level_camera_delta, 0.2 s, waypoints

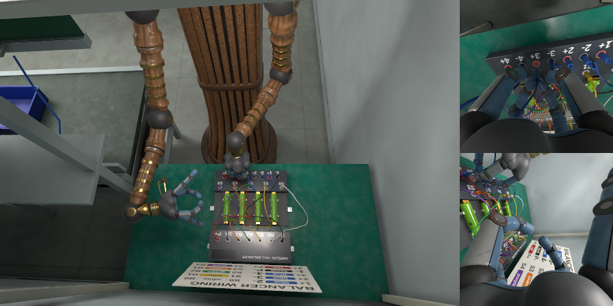R -237 1163 291, 95 21 23, 30 -53 -79, 21, tips 0 -20 163, 145 0 159, 0 21 163, -146 0 158. L -97 1369 474, -4 98 -18, 84 13 53, 6, tips 0 13 178, 12 1 177, -1 -13 178, -14 0 177. Base. Camera 1466, -9 92 39, 99 10 0

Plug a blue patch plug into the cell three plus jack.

R500500500500500500501t500499500i502500499m500500500r500500500 L500508500500500500494t500490494i485499491m501516491r513500492 B500500500
